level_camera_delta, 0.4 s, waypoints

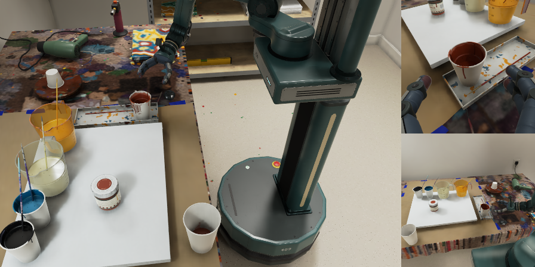R -171 720 1050, -42 37 -83, -89 1 45, 88, tips 0 -52 123, 10 50 123, -10 50 124. Camera 1624, 0 69 72, 100 -1 0

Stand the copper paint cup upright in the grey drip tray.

done
